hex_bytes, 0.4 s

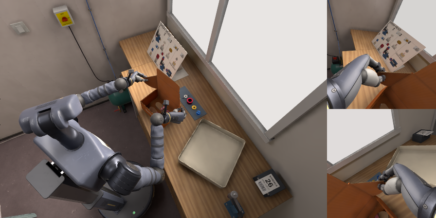R 89 1012 585, 19 58 79, 94 12 -32, 0, tips 12 41 124, 23 51 125, 5 56 126, -10 43 56, -22 42 51. L -137 1012 829, 80 59 13, 24 -11 -97, 0, tips 13 -40 124, 24 -49 125, 5 -54 125, -10 -43 56, -22 -41 51. Base. Camera 1223, -2 86 50, 100 2 0

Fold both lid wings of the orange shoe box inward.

79658C8146158DAA02FFF800800800800800800800800800800800800800800800796A748129F28C75D5FFF8167FF80B800800800800800800800800800800800800800800800
